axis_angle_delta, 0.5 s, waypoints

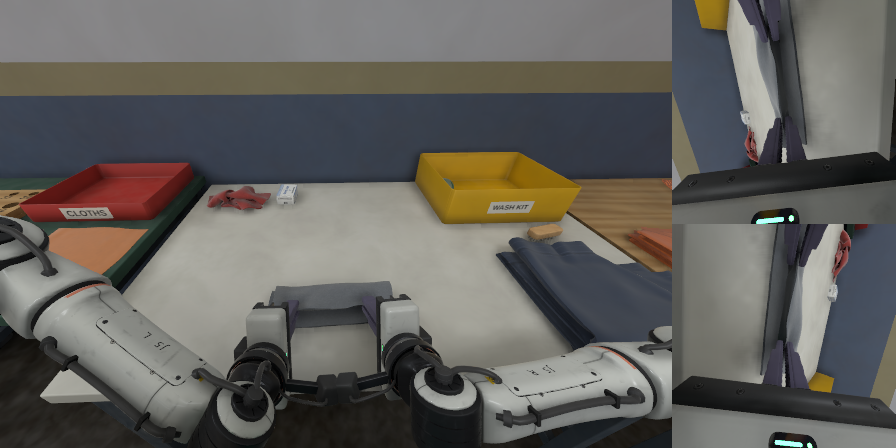R 469 -66 33, 85 15 -51, 51 3 86, 6. L 459 85 32, 86 -3 -50, -51 -3 -86, 7. Base. Head 0 35. Camera 158 0 452, 81 0 -58, 0 -100 0

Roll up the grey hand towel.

right position: -0.2 0.0 0.4; rotation: -0.18 0.98 0.01 1.5; gripper: 2.3
left position: -0.1 0.0 0.4; rotation: 0.01 1.00 -0.06 1.9; gripper: 2.3
base: 0.0 0.0 0.0
